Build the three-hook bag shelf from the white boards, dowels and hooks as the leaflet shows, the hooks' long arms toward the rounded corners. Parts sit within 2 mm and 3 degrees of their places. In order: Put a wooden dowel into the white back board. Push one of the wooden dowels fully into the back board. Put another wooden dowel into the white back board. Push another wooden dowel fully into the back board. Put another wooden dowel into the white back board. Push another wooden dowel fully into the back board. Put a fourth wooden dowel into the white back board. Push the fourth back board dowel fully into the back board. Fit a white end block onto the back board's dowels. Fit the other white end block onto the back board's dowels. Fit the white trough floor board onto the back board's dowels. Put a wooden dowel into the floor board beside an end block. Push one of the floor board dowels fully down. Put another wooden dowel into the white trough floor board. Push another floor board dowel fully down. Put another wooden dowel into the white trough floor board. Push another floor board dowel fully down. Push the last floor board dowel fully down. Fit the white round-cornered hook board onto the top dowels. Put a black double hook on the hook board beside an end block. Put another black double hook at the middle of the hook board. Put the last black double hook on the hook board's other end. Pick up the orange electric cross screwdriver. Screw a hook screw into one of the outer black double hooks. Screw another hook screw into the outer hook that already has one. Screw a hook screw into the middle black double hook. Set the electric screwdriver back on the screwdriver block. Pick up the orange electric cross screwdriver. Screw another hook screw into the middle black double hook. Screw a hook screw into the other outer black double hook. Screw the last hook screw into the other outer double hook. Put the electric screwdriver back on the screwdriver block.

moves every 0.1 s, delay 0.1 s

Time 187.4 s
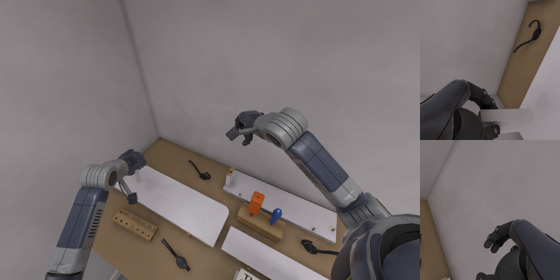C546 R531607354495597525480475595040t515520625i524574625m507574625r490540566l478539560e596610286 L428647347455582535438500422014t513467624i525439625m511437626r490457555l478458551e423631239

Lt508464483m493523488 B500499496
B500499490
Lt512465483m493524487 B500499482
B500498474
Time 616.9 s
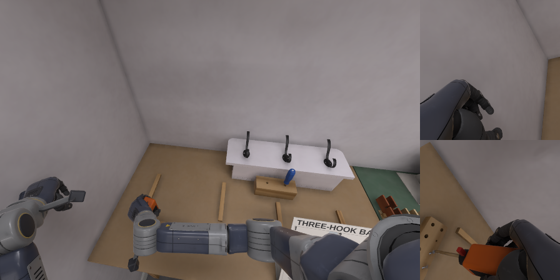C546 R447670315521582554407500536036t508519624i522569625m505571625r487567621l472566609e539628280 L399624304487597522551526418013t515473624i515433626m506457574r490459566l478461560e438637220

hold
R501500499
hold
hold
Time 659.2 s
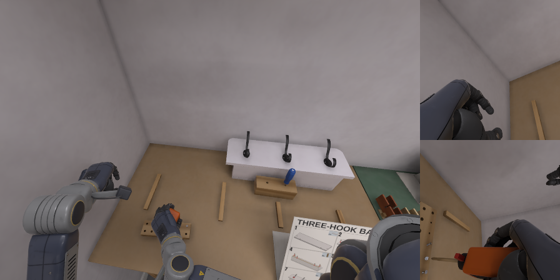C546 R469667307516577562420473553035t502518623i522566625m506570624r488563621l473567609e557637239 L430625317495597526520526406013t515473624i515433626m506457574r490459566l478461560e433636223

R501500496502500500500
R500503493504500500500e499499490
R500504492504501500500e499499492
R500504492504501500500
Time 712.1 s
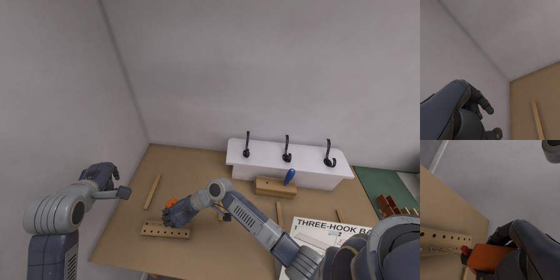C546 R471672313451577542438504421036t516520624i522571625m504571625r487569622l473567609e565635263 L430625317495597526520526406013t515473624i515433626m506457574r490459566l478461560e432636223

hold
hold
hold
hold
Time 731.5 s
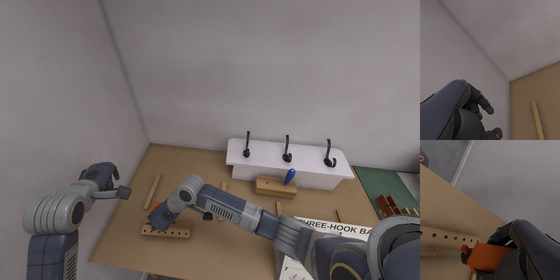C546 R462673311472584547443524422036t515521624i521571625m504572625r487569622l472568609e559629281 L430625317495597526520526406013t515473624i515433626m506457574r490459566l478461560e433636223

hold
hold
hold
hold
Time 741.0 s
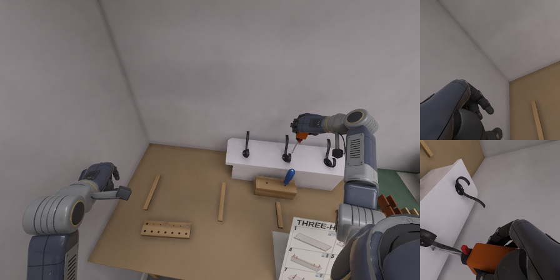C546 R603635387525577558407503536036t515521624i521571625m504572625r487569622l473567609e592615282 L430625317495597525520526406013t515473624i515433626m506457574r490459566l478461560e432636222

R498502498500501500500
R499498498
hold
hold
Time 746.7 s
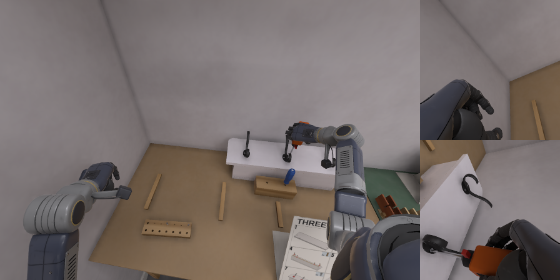C546 R602645389526575561407500538036t509519624i521569624m504571624r487569622l472567609e590620281 L430625318495596526520526406013t515473624i515433626m506457574r490459566l478461560e433636224

R502518498
R503518498
R503518498
R503518498
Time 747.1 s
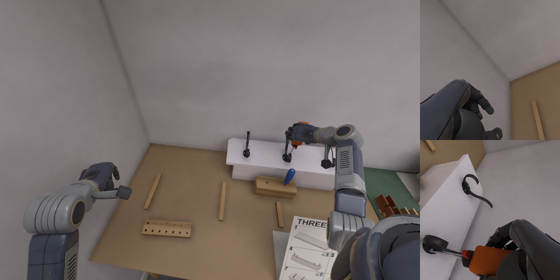C546 R602645389525575561407500537036t508519624i521568624m504571624r487570622l472567609e590620281 L430625318495597526520526406013t515473624i515433626m506457574r490459566l478461560e433636224

R503518498
hold
R503518498
R504519498
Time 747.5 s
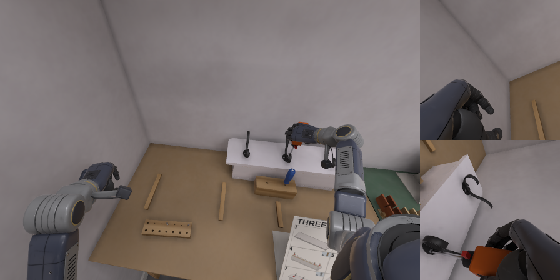C546 R602645389525575562407500537036t508519624i521568624m504571624r487570622l472567609e590620281 L430625318495597526520526406013t515473624i515433626m506457574r490459566l478461560e433636224

hold
hold
R503519498
hold
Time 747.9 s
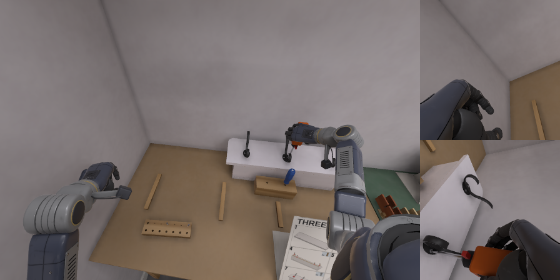C546 R602645389525575562407500537036t508519624i521568624m504571624r487570622l472567609e590620281 L430625318495596526520526406013t515473624i515433626m506457574r490459566l478461560e433636224

hold
hold
hold
hold
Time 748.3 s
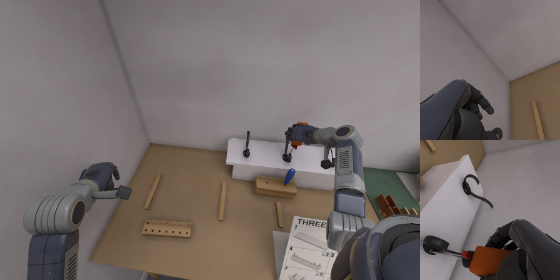C546 R602646389525575562407500537036t508519624i521568624m504571624r487570622l472567609e590620281 L430625318495597526520526406013t515473624i515433626m506457574r490459566l478461560e433636224

hold
hold
hold
R504518498
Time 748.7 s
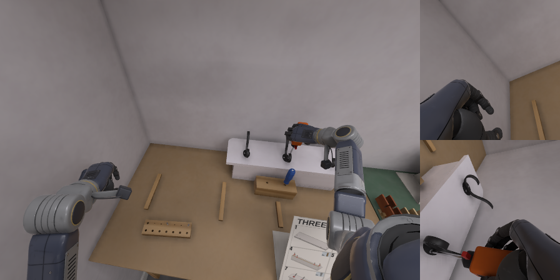C546 R602646389524575562407500537036t507519624i521568624m504571624r487570622l472568609e590620281 L430625318495597526520526406013t515473624i515433626m506457574r490459566l478461560e433636224

hold
hold
hold
hold
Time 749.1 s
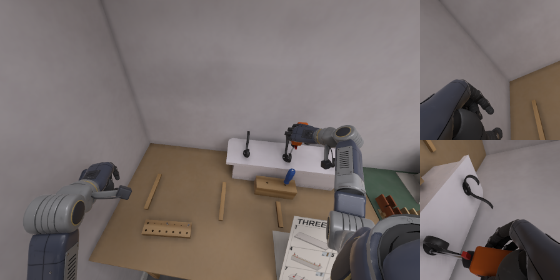C546 R602646389524575562407500537036t507519624i521568624m504571624r487570622l472568609e590620281 L430625318495596526520526406013t515473624i515433626m506457574r490459566l478461560e433636224

hold
R504519498
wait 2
R504509498
R504500498
R504491499
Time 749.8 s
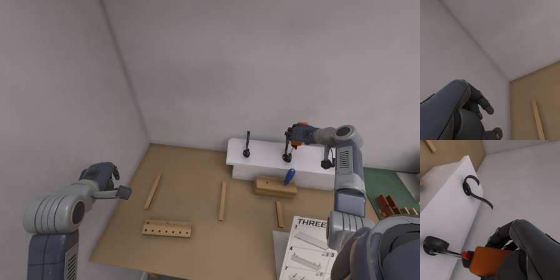C546 R602645388524575561407500537036t508519624i521568624m504571624r487570622l472567609e590620281 L430625318495597526520526406013t515473624i515433626m506457574r490459566l478461560e433636224

R503483499
R500473498t504540486i499480494r501495499
R498466496
R494458495t501539486i499479493l500501500e510490505
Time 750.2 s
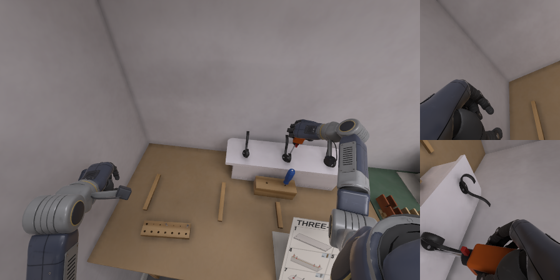C546 R601639387526577559408502538036t514520624i521570625m504571625r487568622l473566609e590618280 L430625317495597525520526406013t515473624i515433626m506457574r490459566l478461560e431636222

R488454492e510490505
R474462486498502502500
R461476479496503504500t501539486
R453488475495503505500
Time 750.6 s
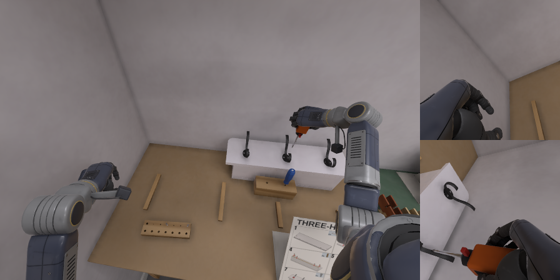C546 R596622384526577558408501540036t513520624i521570625m504571625r487568622l473567609e593616281 L430625317495597526520526406013t515473624i515433626m506457574r490459566l478461560e432636223

R452494473495503505500t500539486l500499500
R452497473495503505500
R452498473495504504500
R451498473495503504500t500539486m500489496r501494498l501500500
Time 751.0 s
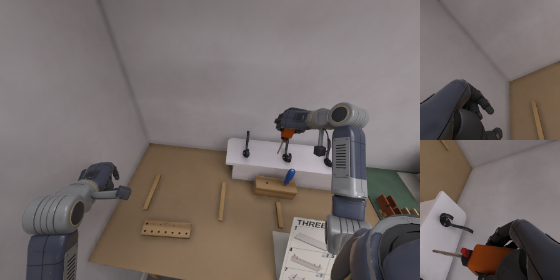C546 R576619373523583551410498544036t511519624i521570625m504571625r487569622l473567609e587622278 L430625317495597525520526406013t515473624i515433626m506457574r490459566l478461560e432636223

R452498473495503505500
R453499473495503505500e487508494
R453499473495503504500e488507496
R453498473496503504500t499539486i499480494r500495499e486507498
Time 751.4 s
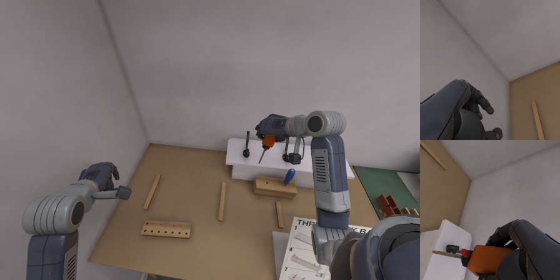C546 R555619361519588543413495549036t510519624i521569625m504571625r488569622l473567609e580627275 L430625317495597525520526406013t515473624i515433626m506457574r490459566l478461560e432636223

R452498473495503505500e485506500
R452498474495504505500e486504501
R452499474495503505500e487503503
R453499473495503505500
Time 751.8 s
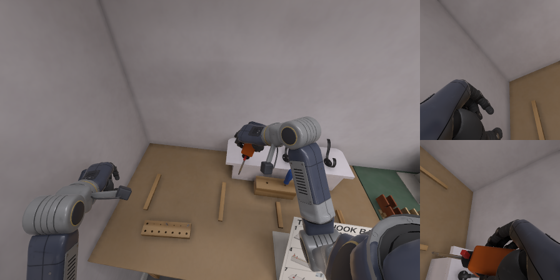C546 R535619350515592536416493554036t509519624i521569625m504571625r487569622l473567609e574629274 L430625317495597526520526406013t515473624i515433626m506457574r490459566l478461560e433636223

R454498473495503504500
R453498473496503504500
R454501473496503505500
R456510475495504505500
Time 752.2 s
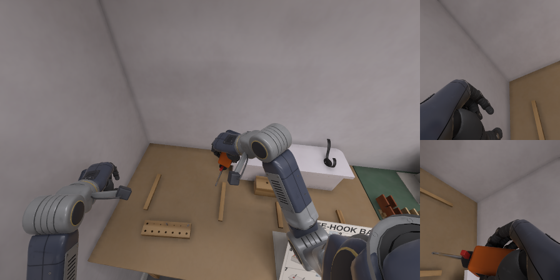C546 R514619338511595528419492558036t509519624i521568625m504571625r487569622l473567609e567630277 L430625317495597525520526406013t515473624i515433626m506457574r490459566l478461560e432636223

R460520477495504505500
R469533482497502504500
R480544487
R491550492
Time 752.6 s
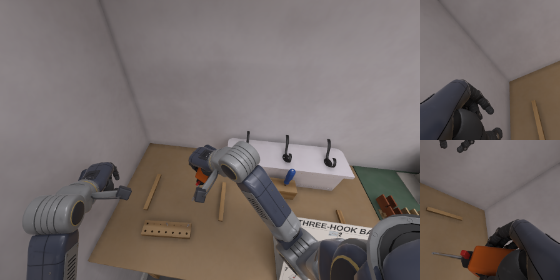C546 R497628328506598521423491563036t509519624i521568625m504571625r487569622l473567609e561633271 L430625317495597525520526406013t515473624i515433626m506457574r490459566l478461560e433636223

R499552497t500540486i499481494r501494498l501499500
R501553499
R501552499
R502549500
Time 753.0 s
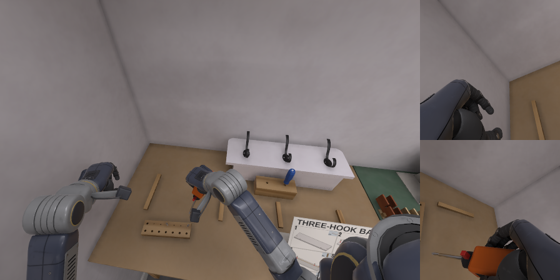C546 R494651327505598521423491563036t508519624i521568625m504571625r487569622l473568609e558638249 L430625317495597526520526406013t515473624i515433626m506457574r490459566l478461560e432636223

R502544500
R502533499
R502520499
R501508499
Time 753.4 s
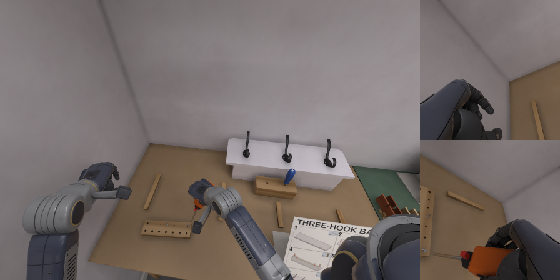C546 R494671327505598521423491563036t508518624i521568625m504571625r487569622l473568609e555637238 L430625317495597526520526406013t515473624i515433626m506457574r490459566l478461560e433636223

R501501499
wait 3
R501499499
R502499500
hold
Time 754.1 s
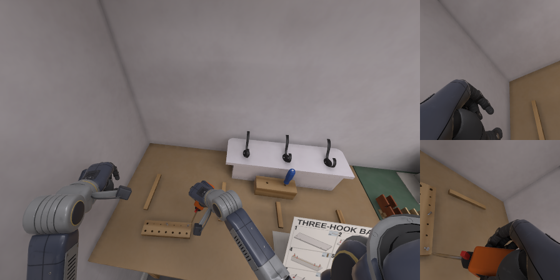C546 R494673327505598521423490563036t508518624i521568625m504571625r487569622l473568609e555637237 L430625317495597526520526406013t515473624i515433626m506457574r490459566l478461560e433636223

hold
hold
R499500498
R496502496500501501500
R495503496
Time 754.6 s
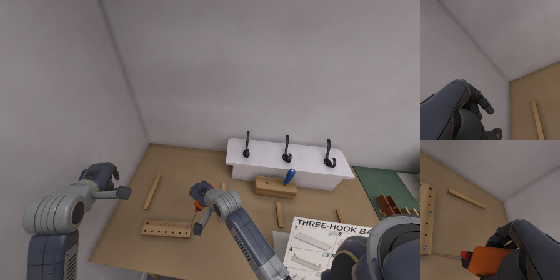C546 R494674327505598521423490563036t508518624i521568625m504571625r487569622l473568609e555637237 L430625317495597526520526406013t515473624i515433626m506457574r490459566l478461560e433636223

R496502496501500501500
R497501497501500501500
R498502497
hold
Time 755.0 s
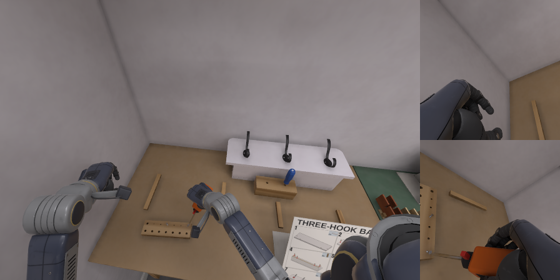C546 R492675326504598522424489564036t508518624i521568625m504571625r487569622l473568609e554637236 L430625317495597526520526406013t515473624i515433626m506457574r490459566l478461560e433636223

hold
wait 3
Rt500540486r501495499l500499500
hold
hold
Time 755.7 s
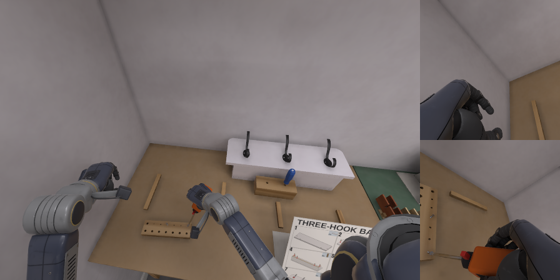C546 R492676326504598522424489564036t507518624i521568625m504571625r487569622l473568609e554637236 L430625317495597526520526406013t515473624i515433626m506457574r490459566l478461560e433636223

R500498499
hold
hold
hold
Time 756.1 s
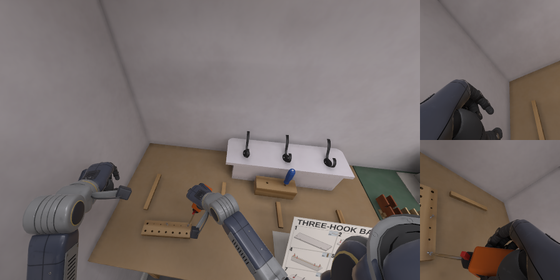C546 R491676326504598522424489564036t507518624i521568625m504571625r487569622l473567609e554637236 L430625317495597526520526406013t515473624i515433626m506457574r490459566l478461560e433636223

R500500499
R499501499
R499501498
R499501498
hold
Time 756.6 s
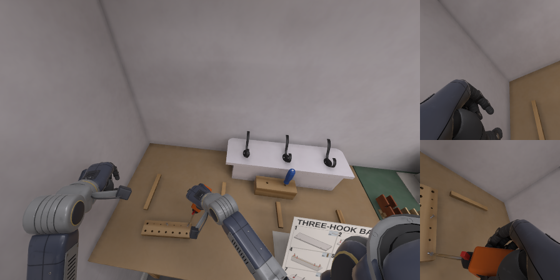C546 R491676326504598522424489564036t507518624i521568625m504571625r487569622l473567609e555637236 L430625317495597526520526406013t515473624i515433626m506457574r490459566l478461560e433636223

R499500498
hold
hold
hold
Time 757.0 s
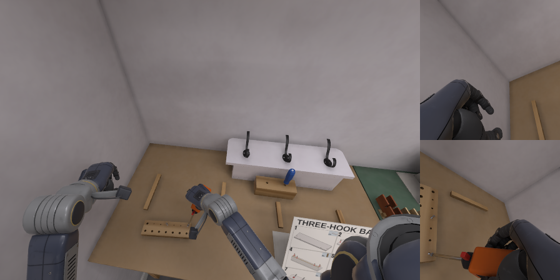C546 R490677326504598522424489564036t506518624i521567625m504571624r487569622l473568609e555637237 L430625317495597526520526406013t515473624i515433626m506457574r490459566l478461560e432636223

hold
hold
Rt503540486i500482494m501490497
hold
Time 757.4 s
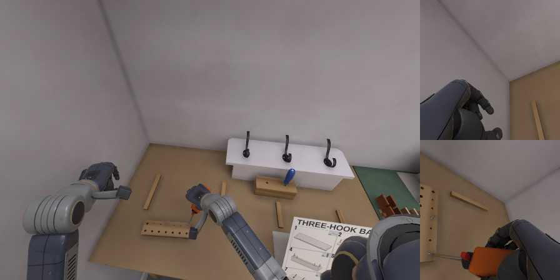C546 R490677325504598522424489564036t506518624i521567625m504571624r487569622l473568609e554637236 L430625317495597526520526406013t515473624i515433626m506457574r490459566l478461560e432636223

hold
R502497500
R503494501
R504492502
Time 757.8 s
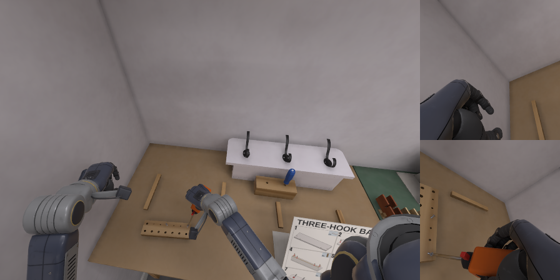C546 R490677325504598521424489564036t507518624i522567625m505571624r487569622l473568609e555637236 L430625317495597526520526406013t515473624i515433626m506457574r490459566l478461560e432636223

R504491502
R504490502
R504490502
R503493501
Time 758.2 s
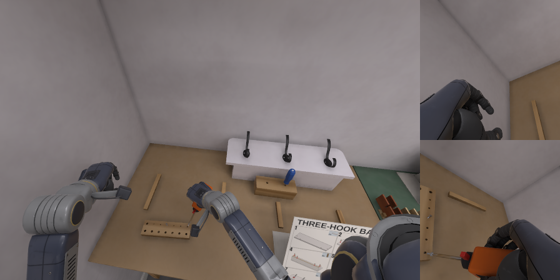C546 R492674326504598522424489564036t507518624i522567625m505571624r488569622l473568609e555637237 L430625317495597526520526406013t515473624i515433626m506457574r490459566l478461560e433636223

hold
hold
R507487501501502499500
R515474504501503498500
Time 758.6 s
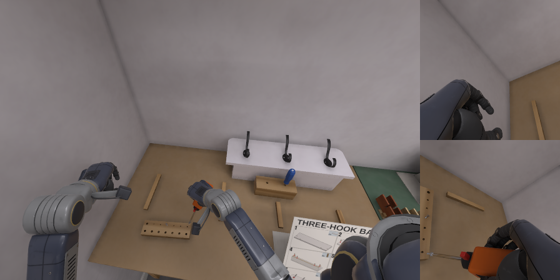C546 R492672327504598522424489564036t507518624i522567625m505571624r488569622l473568609e555637238 L430625317495597526520526406013t515473624i515433626m506457574r490459566l478461560e433636223

R524465508501504497500
R532461510501505497500
R536459511502505496500t504540486r500495499
R536460512502506496500
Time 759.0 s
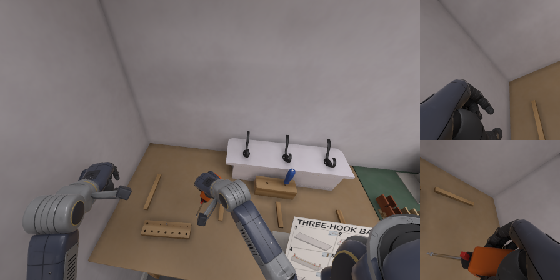C546 R502659331508597523427490568036t507518624i522567625m505571624r488569622l473568609e555638240 L430625317495597526520526406013t515473624i515433626m506457574r490459566l478461560e433636223

R535460512501506496500
R535459512501506495500e515499535
R535459511502506495500e518496537
R536460511502505496500
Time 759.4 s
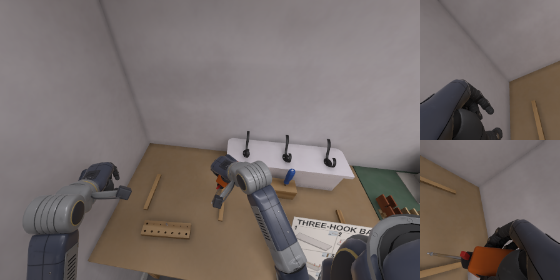C546 R518641336516596524433493574036t508518624i522567625m505571624r487569622l473568609e559638251 L430625317495597526520526406013t515473624i515433626m506457574r490459566l478461560e432636223

R538462512501505496500
R540465513501506495500
R542471514502507495500
R545477515502506496500
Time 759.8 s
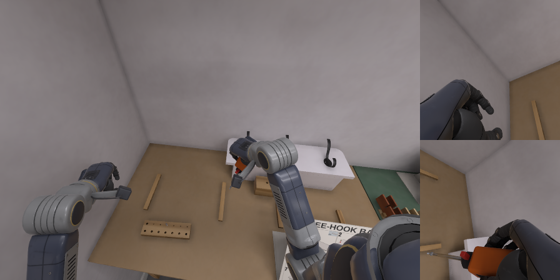C546 R534625342524594525439495579036t508518624i522567625m505571624r487569622l473568609e566634266 L430625317495597526520526406013t515473624i515433626m506457574r490459566l478461560e432636223

R548485516502506496500
R550492516502506496500
R550496516501506495500
R550498517502506495500
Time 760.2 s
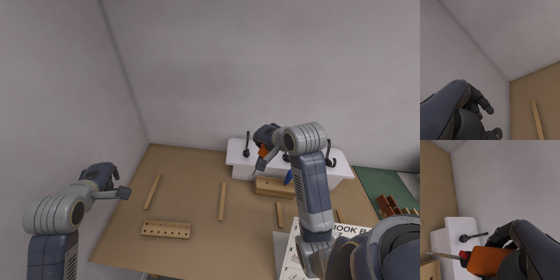C546 R555619350532591525446496584035t504519623i522568625m505571625r487568622l473567609e572631271 L430625317495597526520526406013t515473624i515433626m506457574r490459566l478461560e432636223

R550499517502505496500t508539487r501495499l501499500e515494501
R550499517502505496500e516493502
R550499516502506496500t509539487e514493504
R550500516502506496500e513494504
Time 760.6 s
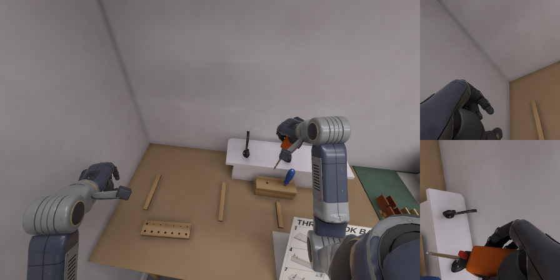C546 R578619358540589524453497588035t504519623i522568625m505571625r487568622l474567609e578628272 L430625317495597526520526406013t515473624i515433626m506457574r490459566l478461560e433636223

R549503516502506495500
R548506516502506495500t509540486m499489496l499500500
R548510516502506495500
R548513516502506496500t510540486i498481493
